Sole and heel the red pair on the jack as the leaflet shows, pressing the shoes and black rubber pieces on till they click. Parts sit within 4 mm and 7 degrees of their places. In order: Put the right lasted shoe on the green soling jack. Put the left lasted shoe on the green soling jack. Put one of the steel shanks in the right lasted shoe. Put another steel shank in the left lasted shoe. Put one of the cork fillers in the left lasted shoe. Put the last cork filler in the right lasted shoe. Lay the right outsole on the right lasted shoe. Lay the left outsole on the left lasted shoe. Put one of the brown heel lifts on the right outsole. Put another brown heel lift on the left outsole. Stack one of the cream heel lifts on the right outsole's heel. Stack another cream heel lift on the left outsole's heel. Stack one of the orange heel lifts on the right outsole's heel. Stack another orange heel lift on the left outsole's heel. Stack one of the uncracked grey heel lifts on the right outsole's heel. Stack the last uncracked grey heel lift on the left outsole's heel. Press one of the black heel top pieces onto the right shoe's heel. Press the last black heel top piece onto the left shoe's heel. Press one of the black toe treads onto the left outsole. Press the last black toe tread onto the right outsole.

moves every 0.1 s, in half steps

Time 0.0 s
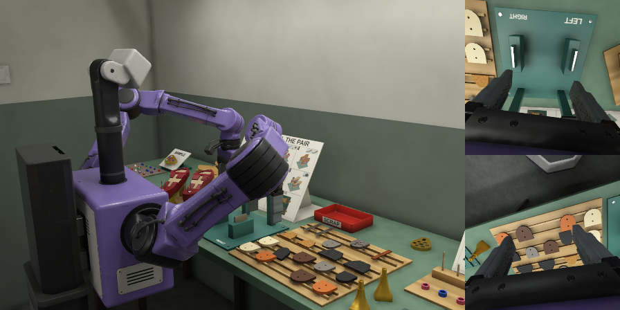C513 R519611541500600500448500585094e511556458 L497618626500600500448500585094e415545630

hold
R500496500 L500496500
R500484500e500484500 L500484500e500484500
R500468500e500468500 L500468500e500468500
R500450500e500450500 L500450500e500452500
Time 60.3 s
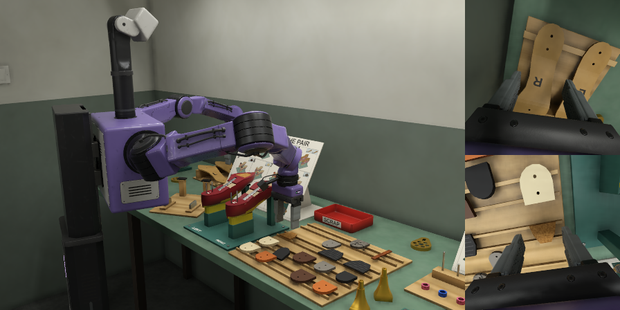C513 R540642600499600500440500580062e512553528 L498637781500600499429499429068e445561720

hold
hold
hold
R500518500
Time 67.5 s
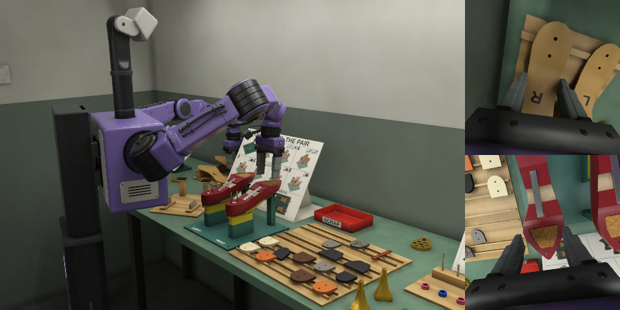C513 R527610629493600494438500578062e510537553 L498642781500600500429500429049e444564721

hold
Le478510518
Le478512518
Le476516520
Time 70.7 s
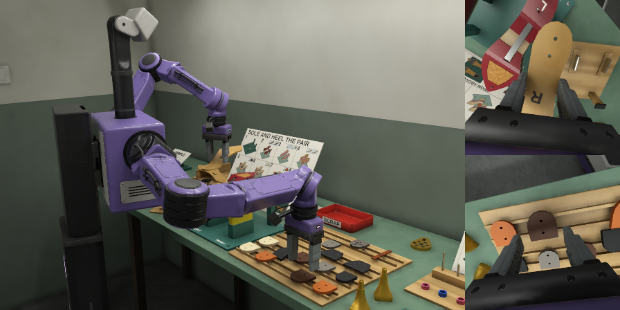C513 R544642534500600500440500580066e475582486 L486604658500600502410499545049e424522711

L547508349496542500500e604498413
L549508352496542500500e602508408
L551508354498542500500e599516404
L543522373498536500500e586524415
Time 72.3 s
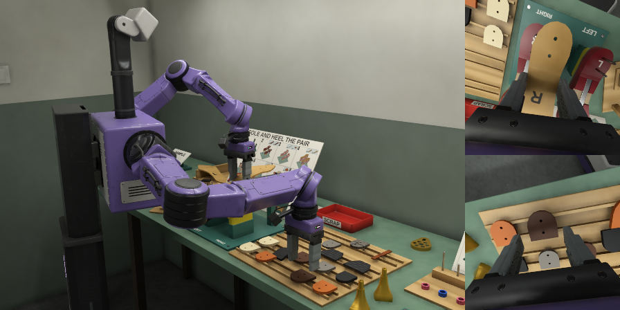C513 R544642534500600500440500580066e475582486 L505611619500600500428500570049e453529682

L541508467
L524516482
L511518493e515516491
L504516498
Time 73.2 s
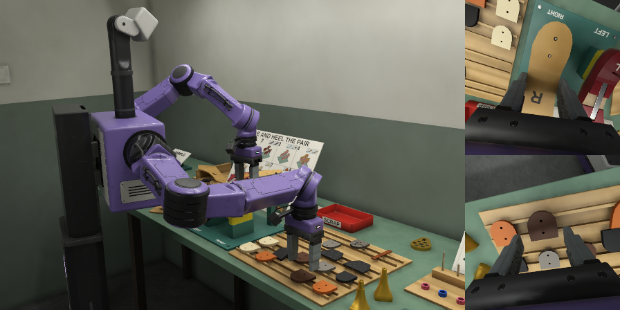C513 R544642534500600500440500580066e475581486 L509614616500600500428500570049e458532677

L500532500
L500546500
L500548500
L500534500
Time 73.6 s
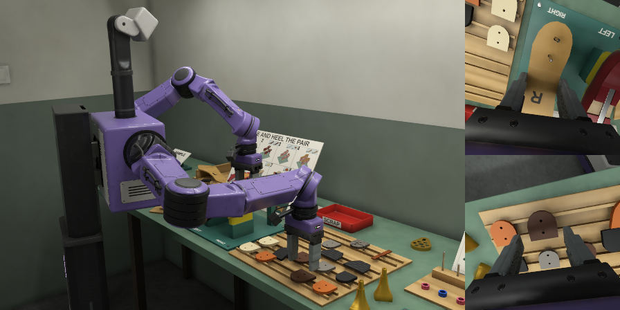C513 R544642534500600500440500580066e475581486 L509621616500600500428500570049e459534676

hold
hold
L500502500
hold
hold
L500502500500500500519
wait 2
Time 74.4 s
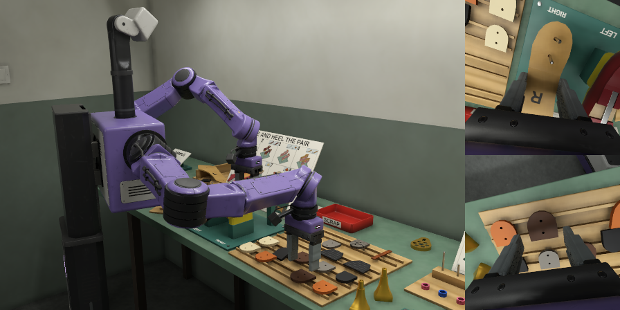C513 R543642534500600500440500580066e475581486 L509622616500600500428500570049e460535675

hold
hold
hold
L498484502e497498506
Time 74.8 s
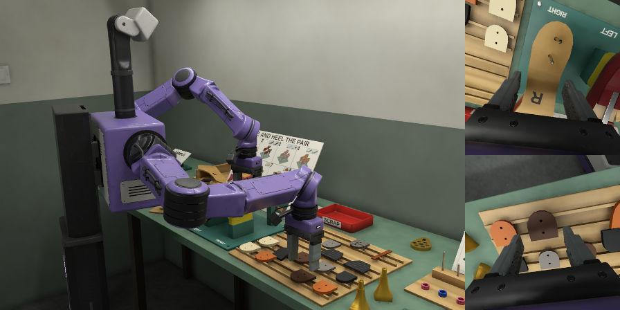C513 R544642534500600500440500580066e475581486 L510622616500600500428500570068e460535675

L498458502e489488509
L492432517500496500500e476472522
L482418547500488500500e458456543
L467426579500478500500e444448567
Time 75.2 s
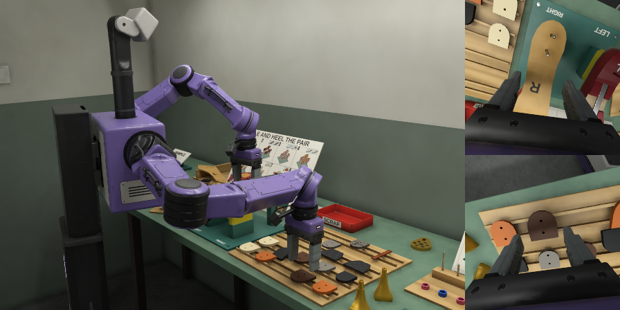C513 R544643534499600500440500580066e475582486 L509614618500600500427500568068e457532678

L454450611500472500500e432452587
L447476630500466500500e423460598
L444490642500464502500e417470599
L444496644500462502500e413478597
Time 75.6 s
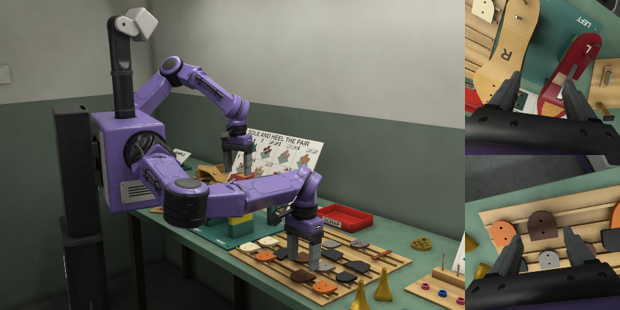C513 R544642534500600500440500580066e475582486 L501608636501600500417501556068e445525693

L443498646500462502500e408484594
L445500646500462502500e406494588
L449502648502462502500e404502584
L455506649502462502500e407512578
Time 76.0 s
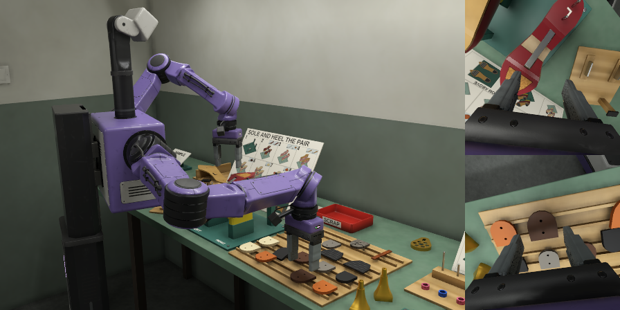C513 R543642534500600500440500580066e475582486 L493607659500600500407501538068e431523707

L459510649502462502500e409518573
L463518649500462502500e414526567
L469524652500462502500e420532561
L471530652500462502500e427536556
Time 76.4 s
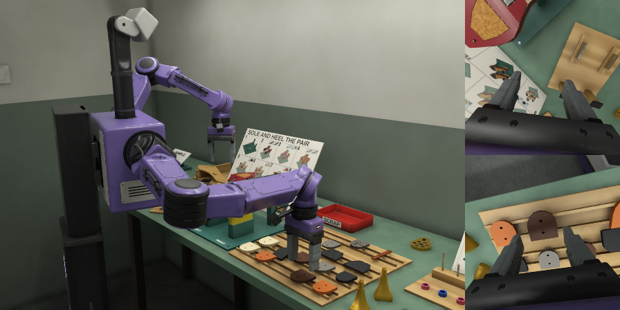C513 R544642534500600500440500580066e475582486 L487609682500600499402500518068e417527718

L475534652502462500500e434540548
L475536650502462500500e438542545
L477536651502462500500e444544539
L477536651502462502500e451544534
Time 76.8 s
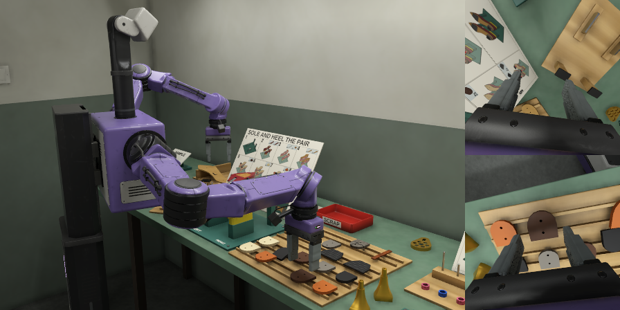C513 R544642534500600500440500580066e475582486 L484614705500600499400500498068e406533726

L477538653502460502500e459542529
L479542651502460502500e470542526
L483546651502462500500e480540522
L487552649502464500500e494540520
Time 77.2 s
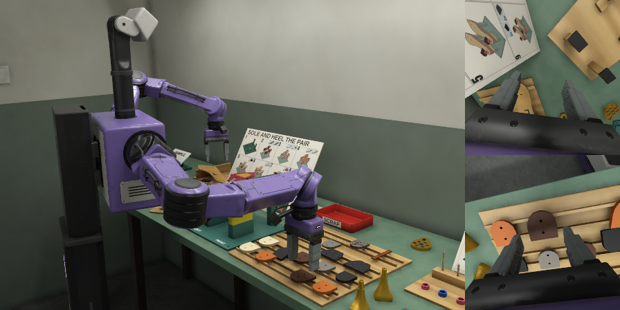C513 R544642534500600500440500580066e475582486 L481620728500600499403500477068e401540730

L491556648502466500500e509538517
L495562646502466500500e523538516
L498564644502466500500e533536513
L498560636502468500500e539538511
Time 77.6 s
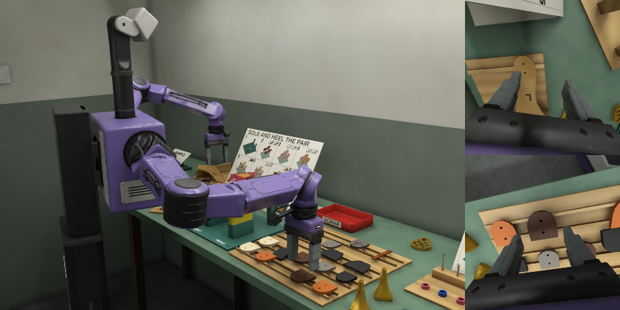C513 R544642534500600500440500580066e475582486 L480629750500600499408499460068e403546733

L498554620502472500500
L498540590502480500500
L499524554
L500510526502494500500
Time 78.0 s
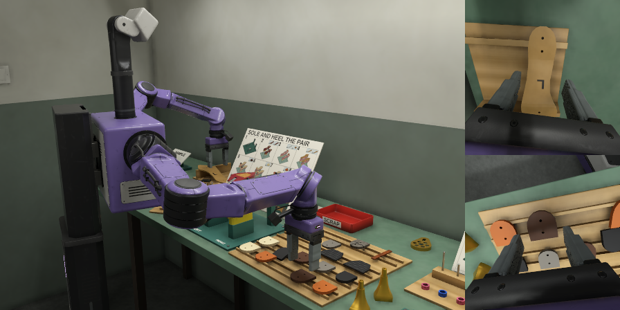C513 R544642534500600500440500580066e475582486 L480636766500600499414499449068e409551734

hold
hold
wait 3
L500502500
hold
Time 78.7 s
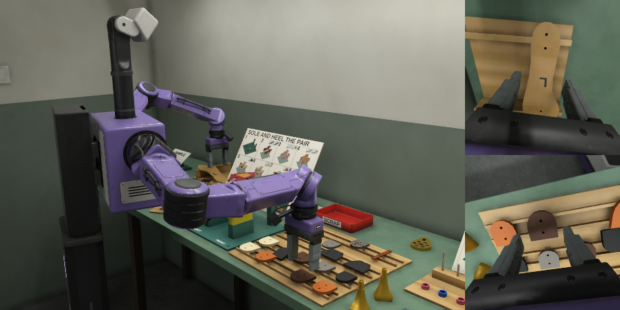C513 R544642534500600500440500580066e475582486 L480637767500600499415499448068e409551734

hold
hold
hold
L502518500
L502536500502500500500
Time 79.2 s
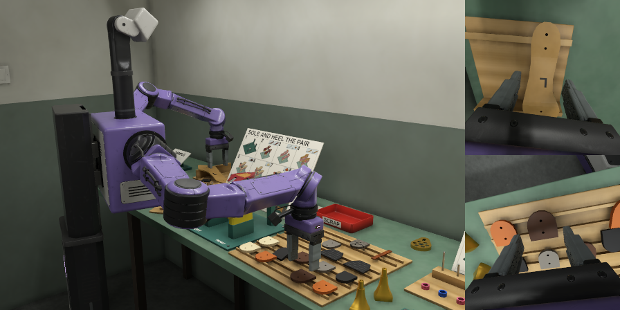C513 R544642534500600500440500580066e475582486 L480637767500600499415499448068e410551734

L502550500
L502552500
L500550502
L500544500
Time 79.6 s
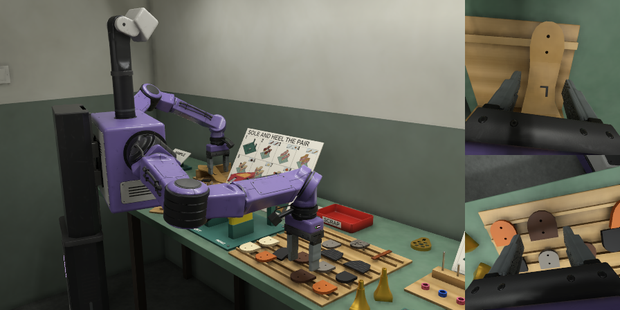C513 R544642534500600500440500580066e475582486 L480645767499600500415499447068e413554734

L500532500500502498500
L500518500500502498475e498512504
hold
hold
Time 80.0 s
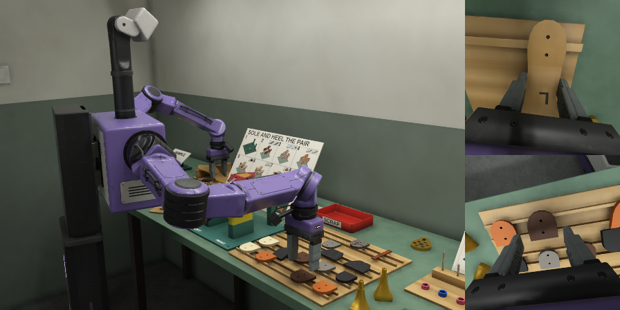C513 R544642534500600500440500580066e475582486 L480649767500600500414500448049e413555735

hold
L500496500
L500474500500500500492
L500444498
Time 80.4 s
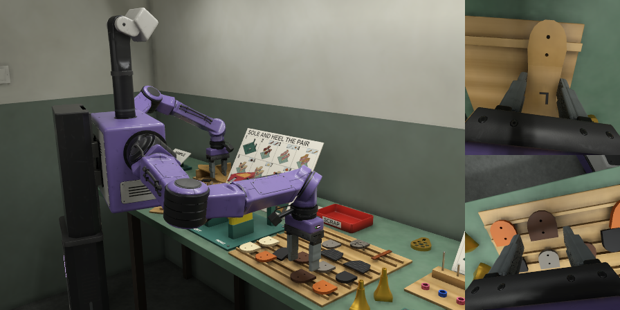C513 R544642534500600500440500580066e475582486 L480647767500600500414500448049e413555735

L499408490
L500382478500504500500e460456493
L498378450500518500500e453454492
L499386422500530502500e449460492
